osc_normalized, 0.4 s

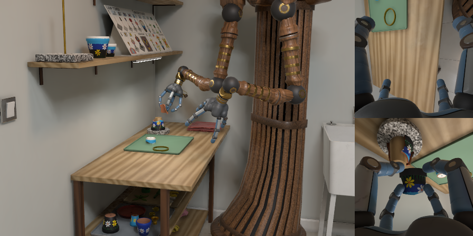R 353 -611 980, 49 11 -87, 45 82 35, 65, tips 0 -41 177, 39 0 177, 4 44 178, -43 -4 178. L 475 144 1012, 14 -60 -79, -99 -5 -13, 195, tips 0 110 179, 110 0 179, 0 -110 179, -110 0 179. Base. Camera 1568 2061 1459, -43 -88 -18, -90 43 1

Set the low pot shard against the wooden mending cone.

[-0.032, -0.105, -0.011, -0.004, -0.034, 0.096, 0.48, 0.000, 0.000, 0.000, 0.000, 0.000, 0.000, 0.000, 0.000, 0.000, 0.000, 0.000, 0.000, 0.002, -0.001, -0.001, 0.000, 0.000, 0.000, -1.00, 0.000, 0.000, 0.000, 0.000, 0.000, 0.000, 0.000, 0.000, 0.000, 0.000, 0.000, 0.000, 0.000, 0.000, 0.000]
